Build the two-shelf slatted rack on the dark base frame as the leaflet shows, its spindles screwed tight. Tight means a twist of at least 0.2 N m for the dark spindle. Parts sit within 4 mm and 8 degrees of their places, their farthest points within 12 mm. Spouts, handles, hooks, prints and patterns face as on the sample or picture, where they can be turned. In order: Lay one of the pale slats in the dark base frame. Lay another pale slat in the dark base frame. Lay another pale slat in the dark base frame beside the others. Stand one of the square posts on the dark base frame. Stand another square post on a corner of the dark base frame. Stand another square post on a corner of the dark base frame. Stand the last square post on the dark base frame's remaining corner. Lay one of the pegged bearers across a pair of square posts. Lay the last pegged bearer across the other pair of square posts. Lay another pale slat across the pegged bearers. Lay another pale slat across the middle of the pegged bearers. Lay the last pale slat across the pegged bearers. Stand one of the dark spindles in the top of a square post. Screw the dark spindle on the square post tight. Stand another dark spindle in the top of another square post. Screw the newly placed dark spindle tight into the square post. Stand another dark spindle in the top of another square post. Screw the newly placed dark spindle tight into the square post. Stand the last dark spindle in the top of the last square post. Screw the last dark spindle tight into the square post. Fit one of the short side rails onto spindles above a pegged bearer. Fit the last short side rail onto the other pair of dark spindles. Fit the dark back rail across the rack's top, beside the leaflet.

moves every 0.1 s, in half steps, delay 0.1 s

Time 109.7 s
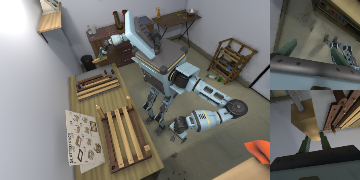C550 R367728573438571467548500412031e475669582 L553740330500600500438500579110e628669342

hold
B501501504
B502504514
B505508528
B508513542
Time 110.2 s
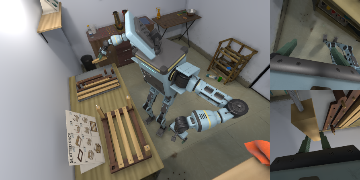C550 R365728570439571466549500413031e473669580 L555739330500600500437500578110e630669343

B510517554
B511520563
B512522570
B512522573
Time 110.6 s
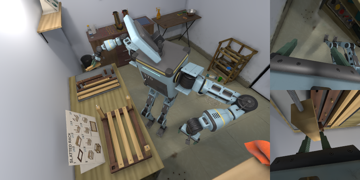C550 R351728534445571457562500421031e456669561 L575740326500600500426500567110e647669350

B512522571
B511521567
B510519561
B509515551
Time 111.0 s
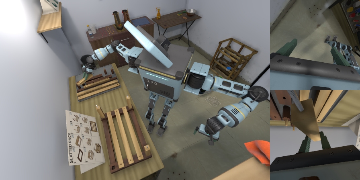C550 R341728482455571446577500437031e437669531 L605740327500600500413500550110e670669366

B507511538
B504507524
B502503510
hold
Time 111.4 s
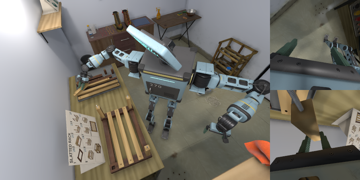C550 R340728451462571441584501446031e430669512 L621740330500600500408500539110e681669377

hold
hold
hold
hold
